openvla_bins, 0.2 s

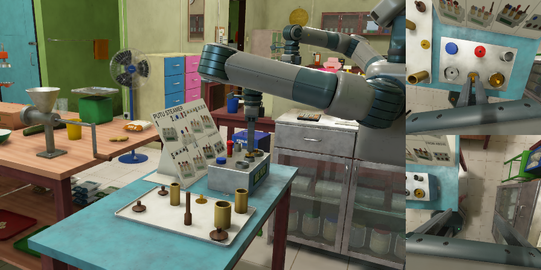R 394 -203 1655, -2 97 26, 53 -21 82, 128. L 181 49 1368, -2 97 26, 17 -25 95, 10. Base. Camera 550, 2 -96 -26

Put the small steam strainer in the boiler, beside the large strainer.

128 128 128 128 128 128 255 128 135 130 128 128 128 15 128 128 128
